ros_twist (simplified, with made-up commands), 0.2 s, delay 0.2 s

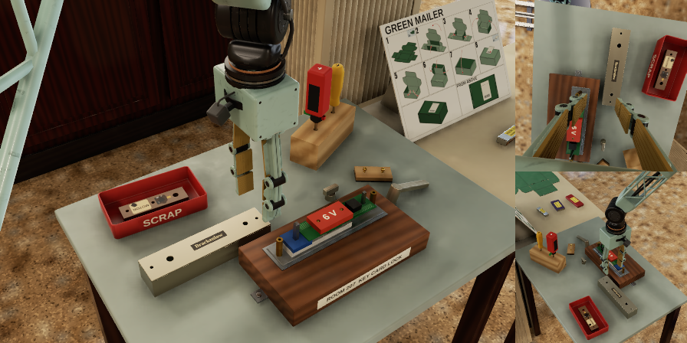R 628 449 142, 2 0 -100, -2 100 0, 73. Base. Camera 241 -161 778, 42 66 -63, 84 -54 0

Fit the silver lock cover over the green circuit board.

twist: {linear: {x: -0.155, y: 0.058, z: -0.100}, angular: {x: 0.00, y: 0.00, z: 0.00}}
gripper: {position: 0.073}
cmd_vel: {linear: {x: 0.000, y: 0.000}, angular: {z: 0.00}}
